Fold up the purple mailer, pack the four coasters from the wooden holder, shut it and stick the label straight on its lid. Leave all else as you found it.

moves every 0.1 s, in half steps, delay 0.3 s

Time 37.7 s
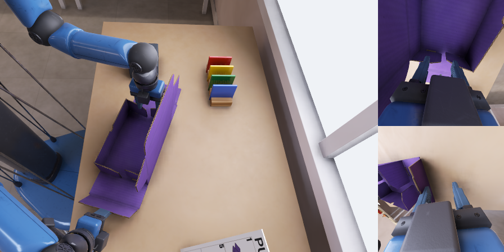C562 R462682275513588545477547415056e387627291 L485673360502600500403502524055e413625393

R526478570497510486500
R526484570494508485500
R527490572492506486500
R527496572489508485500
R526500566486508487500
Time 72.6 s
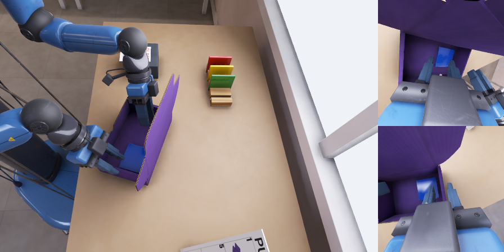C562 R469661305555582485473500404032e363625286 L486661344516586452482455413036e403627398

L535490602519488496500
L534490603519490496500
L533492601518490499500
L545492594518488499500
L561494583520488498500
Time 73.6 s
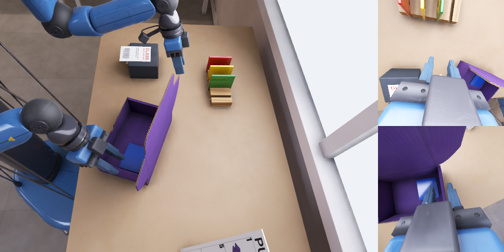C562 R469661305555582485473500404032e363625286 L515657393524596488501487401036e424623401

L602502501514492497500
L598500502
L589500502
L554500501
hold
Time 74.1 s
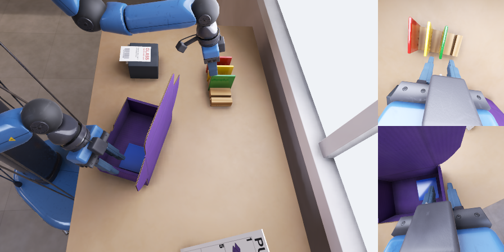C562 R469661305555582485473500404032e363625286 L543658394526597502509500400036e449610398

hold
hold
hold
L505532501500498500500
L509564504501496502500
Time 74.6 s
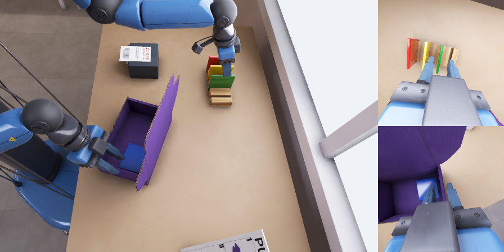C562 R469661305555582485473500404032e363625286 L550658395526597502509500400036e455606398

L507568505
L504554502500498500500
L498530501
hold
hold
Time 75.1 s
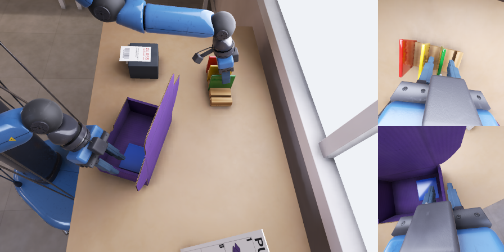C562 R469661305555582485473500404032e363625286 L551672395525597503511500401036e457603398

L500498500500500500464
L500500500
hold
hold
hold
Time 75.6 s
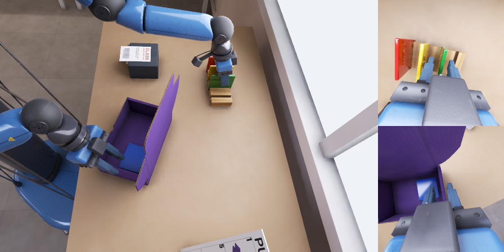C562 R469661305555582485473500404032e363625286 L551673395525597503511500401036e457603398

hold
hold
hold
L500458500
L495420499
L471420494
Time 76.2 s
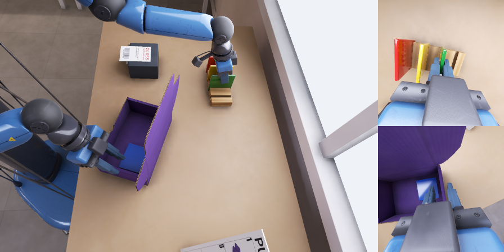C562 R469661305555582485473500404032e363625286 L551673395525597503511500401012e457603398

L440440488
L417466483493504500500
L403484480485510502500
L397494481483512503500
L396496479483512503500
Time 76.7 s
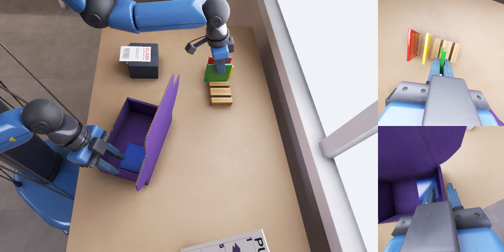C562 R469661305555582485473500404032e363625286 L542657393526597502511499401012e450609397

L396496479480512502500
L397496476480512502500
L399494468480512502500
L403492459481512504500
L415490440481512504500
